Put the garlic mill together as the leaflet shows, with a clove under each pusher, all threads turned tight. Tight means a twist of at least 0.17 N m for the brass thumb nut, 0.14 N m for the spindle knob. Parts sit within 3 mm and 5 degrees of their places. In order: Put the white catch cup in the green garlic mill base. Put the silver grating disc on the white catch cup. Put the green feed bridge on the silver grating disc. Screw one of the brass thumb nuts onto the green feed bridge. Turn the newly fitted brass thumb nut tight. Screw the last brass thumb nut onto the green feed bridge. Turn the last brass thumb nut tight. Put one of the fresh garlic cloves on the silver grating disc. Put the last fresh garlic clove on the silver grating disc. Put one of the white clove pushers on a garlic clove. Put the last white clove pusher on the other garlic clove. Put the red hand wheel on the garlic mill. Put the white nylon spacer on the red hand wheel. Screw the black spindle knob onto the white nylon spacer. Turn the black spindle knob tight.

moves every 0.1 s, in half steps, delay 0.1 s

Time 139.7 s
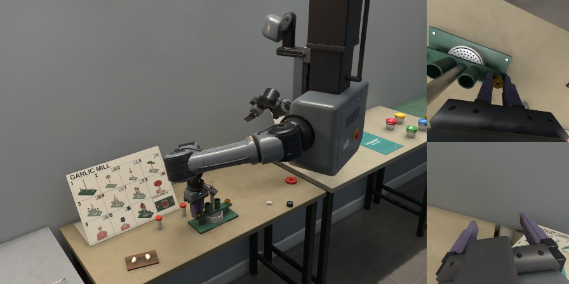C526 R540699750465558574551446567094e638705727 L476763622500600500427500432024e470667555

L500502500500600500500e497480508
L500502500500610500500
L500502500500612500500
L500502500500614500500e498484510
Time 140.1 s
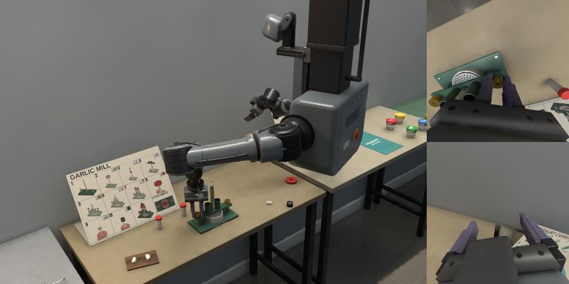C526 R540700750466558574551446567094e639705727 L476763622500600500400500502024e469663556

L500502500500616500500
L500502500500616500500
L500502500500614500500
L500502500500614500500
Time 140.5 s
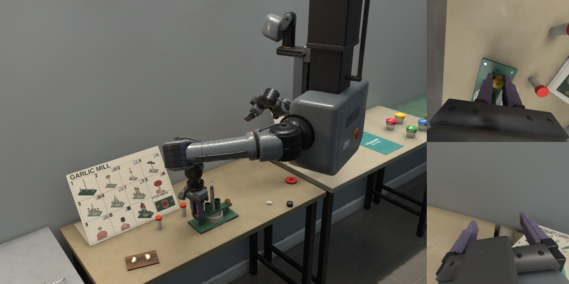C526 R540700750466558574551446567094e639705727 L476763622500600500438500578024e469659558

L500502500500616500500
L500502500500614500500
L500502500500614500500e499480511
Re497504500 L501502499500616500500
